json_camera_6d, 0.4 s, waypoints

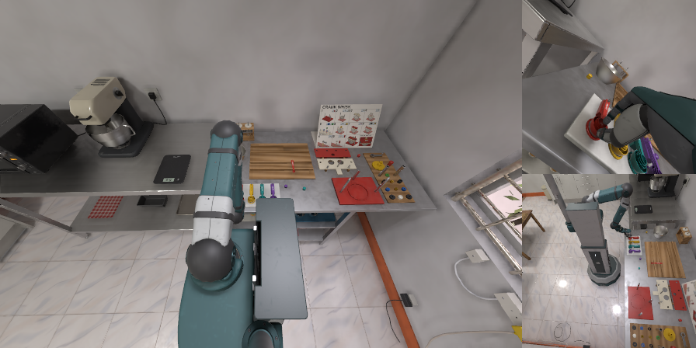R -118 144 983, 4 35 94, 0 -94 35, 4, tips 16 33 124, 16 60 126, 7 44 73. Base. Head -90 53. Camera 922, 0 -60 -80
{"arm": {"position": [-0.118, 0.144, 0.983], "rotation": [-0.999, 0.018, 0.040, -0.003, -0.936, 0.351], "gripper": 0.004, "thumb": [0.016, 0.033, 0.124], "index": [0.016, 0.060, 0.126], "middle": [0.007, 0.044, 0.073]}, "base": [0.000, 0.000, 0.000], "head": [-1.572, 0.925]}

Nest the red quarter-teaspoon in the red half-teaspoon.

{"arm": {"position": [-0.118, 0.126, 0.972], "rotation": [-0.999, 0.018, 0.041, -0.003, -0.938, 0.347], "gripper": 0.004, "thumb": [0.015, 0.033, 0.124], "index": [0.016, 0.061, 0.126], "middle": [0.006, 0.044, 0.073]}, "base": [0.000, 0.000, 0.000], "head": [-1.572, 0.925]}
